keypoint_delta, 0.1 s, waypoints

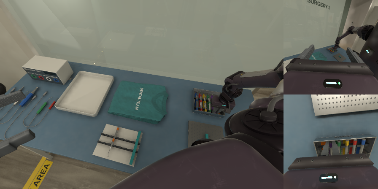R 454 734 442, 0 100 -1, -97 1 22, 9. L -240 239 139, 80 7 60, 60 -7 -79, 110. Base. Camera 1609, 0 78 62, 100 0 0

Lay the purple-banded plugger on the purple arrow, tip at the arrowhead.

R500502499509500498493500502 L500500499500500500500500500 B500500500
